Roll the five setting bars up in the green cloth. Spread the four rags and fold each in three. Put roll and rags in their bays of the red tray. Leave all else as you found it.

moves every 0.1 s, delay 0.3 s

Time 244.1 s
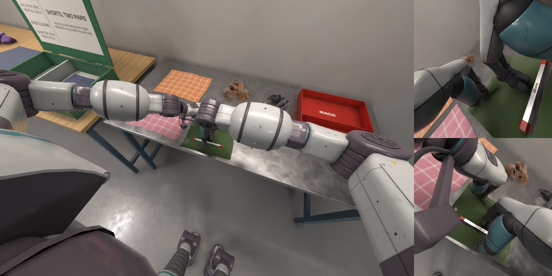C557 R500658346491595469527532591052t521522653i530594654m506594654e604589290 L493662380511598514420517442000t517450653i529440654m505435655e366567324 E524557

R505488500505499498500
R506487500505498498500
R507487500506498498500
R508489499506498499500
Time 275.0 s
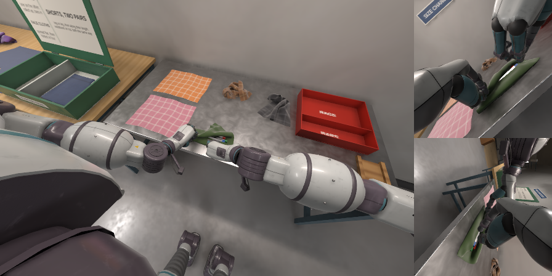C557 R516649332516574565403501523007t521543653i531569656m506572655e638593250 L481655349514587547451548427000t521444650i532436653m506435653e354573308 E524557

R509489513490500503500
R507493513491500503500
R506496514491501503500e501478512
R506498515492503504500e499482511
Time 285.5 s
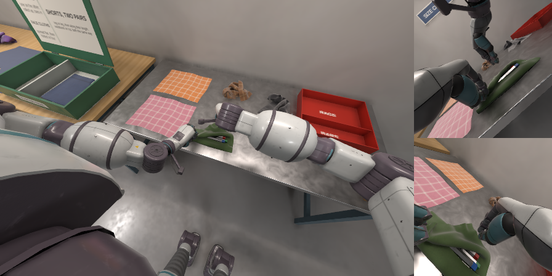C557 R517648365502600509506491599000t521551653i530566655m506564654e617595276 L481655349514587547451548427000t521444650i532436653m506435653e354573308 E524557

Rt502551453m503566465
Rt495531469m502531476
Rt495512488i500501499m500509492
Rt498496507i501495505m500472519
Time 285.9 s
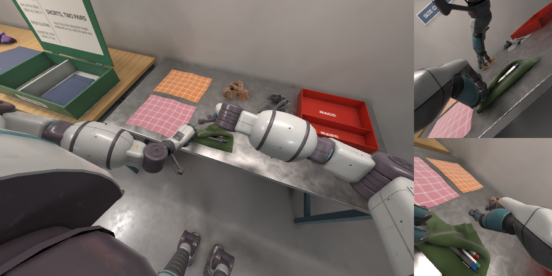C557 R517648365502600509506491599044t584596621i536663635m504657652e617595276 L481655349514587547451548427000t521444650i532436653m506435653e354573308 E524557

Rt491484519i502479517m500401521
Rt479477523i503471521m501368475
Rt471477516i503477515m501399430
Rt475486507i501486507
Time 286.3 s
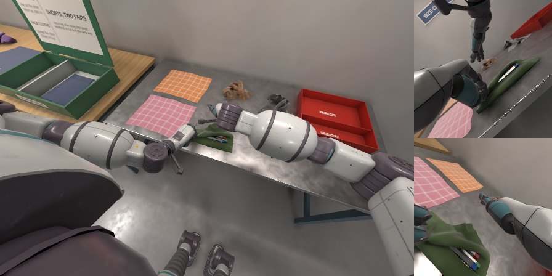C557 R517648365502600509506491599032t578625593i538673625m506682634e617595276 L481655349514587547451548427000t521444650i532436653m506435653e354573308 E524557

Rt488493501i500489505
Rt495496501i499492504m500501491
Rt500497501m500500497
hold
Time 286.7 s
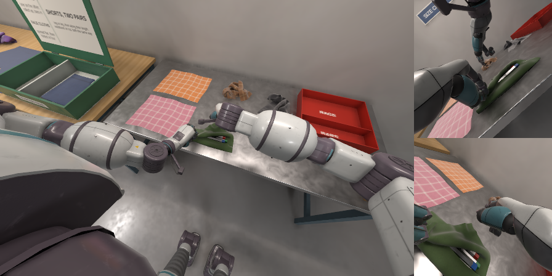C557 R517648365502600509506491599000t549600616i541644646m507550590e617595276 L481655349514587547451548427000t521444650i532436653m506435653e354573308 E524557

R501500498499502502500t500499500
R502500496498504505500
R503500495496505507500
R503500494495506508500
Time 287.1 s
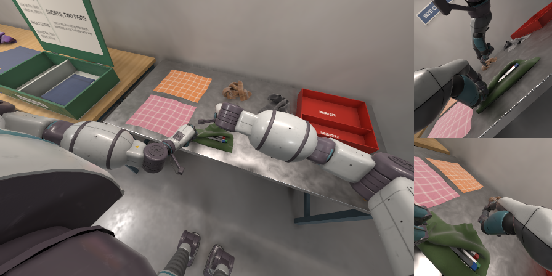C557 R517648365502600509506491599000t545596617i540637649m507550581e617595276 L481655349514587547451548427000t521444650i532436653m506435653e354573308 E524557

R504500493494508509500
R505500492494509510500
R506500492494509511500
R506500491493510512500e507506487
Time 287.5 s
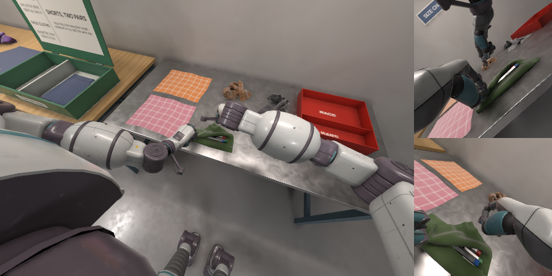C557 R518648363493600505514496599000t545596617i540636650m507550581e618597274 L481655349514587547451548427000t521444650i532436653m506435653e354573308 E524557

R507499492492511513500
R508499492492511513500
R508500492492511513500
R507499492492511513500
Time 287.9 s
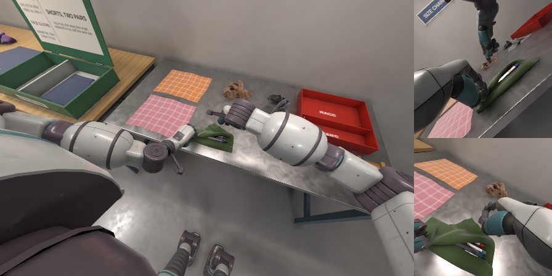C557 R519648359478597497527509596000t545596617i540636650m507550581e620601268 L481655349514587547451548427000t521444650i532436653m506435653e354573308 E524557

R508499493492511513500
R509498493492511513500
R509499494492511513500
R510499494492511513500e508505483
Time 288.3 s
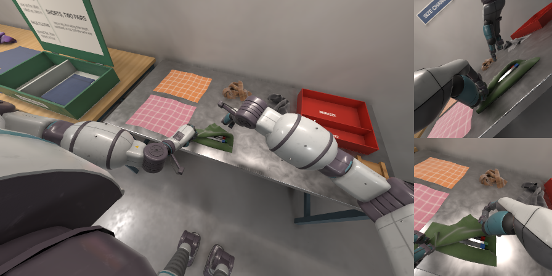C557 R522647355459591491539526589000t545596617i540636650m507550581e623604262 L481655349514587547451548427000t521444650i532436653m506435653e354573308 E524557

R510499494492510513500e508504483
R511498494492511513500e508505481
R511499493492511514500
R511499494493511514500
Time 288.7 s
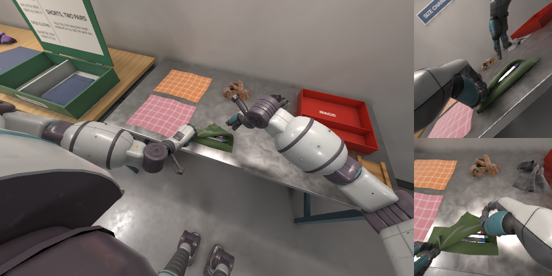C557 R524646353441580490545544578000t545596617i540636650m507550581e626607255 L481655349514587547451548427000t521444650i532436653m506435653e354573308 E524557

R512500495492511513500
R512499495492511513500
R513499495492511513500
R514500494492511513500
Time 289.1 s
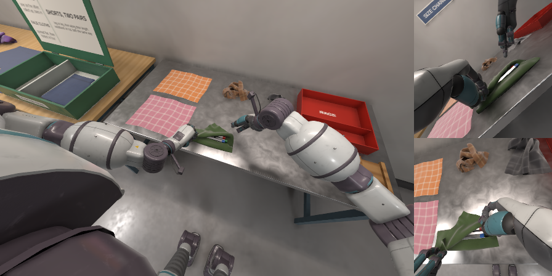C557 R529645350425565492546561564000t545596617i540636650m507550581e628610246 L481655349514587547451548427000t521444650i532436653m506435653e354573308 E524557

R513500495493511513500
R514500495493511513500
R513501495492510513500
R513500496493509512500
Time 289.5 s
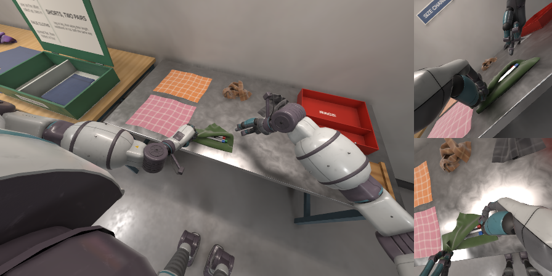C557 R533644348413550499543576549000t545596617i540636650m507550581e630613238 L481655349515587547451548427000t521444650i532436653m506435653e354573308 E524557

R512501496494509511500
R512501496494508510500e504501484
R510502496495507509500e504500487
R509500497496506507500e503501488
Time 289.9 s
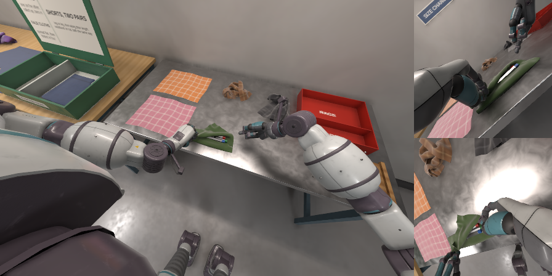C557 R539643347406533508534588534000t545596617i540636650m507550581e632615230 L481655349514587547451548427000t521444650i532436653m506435653e354573308 E524557

R507501498496505506500
R505500499497504505500
R503501499
hold
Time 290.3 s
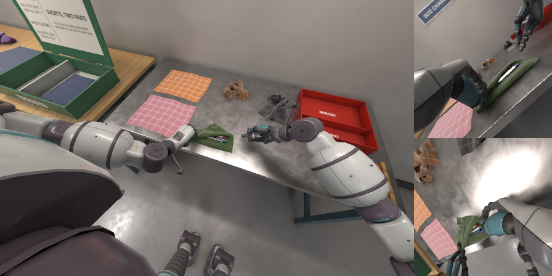C557 R543643346404522516526594524000t545596617i540636650m507550581e633616223 L481655349514587547451548427000t521444650i532436653m506435653e354573308 E524557

hold
hold
R497502503499498498500
R493504506499495494500
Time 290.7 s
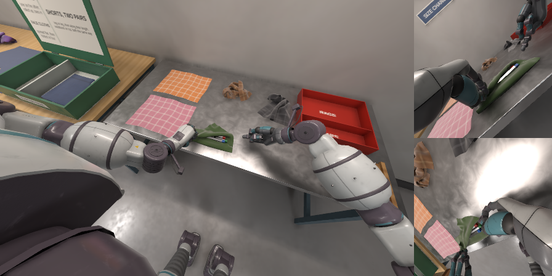C557 R544643346404518519522595521000t545596617i540636650m507550581e633616221 L481655349514587547451548427000t521444650i532436653m506435653e354573308 E524557

R489505508499493491500
R487506509498492490500
R487507509498492490500
R488507508499493491500
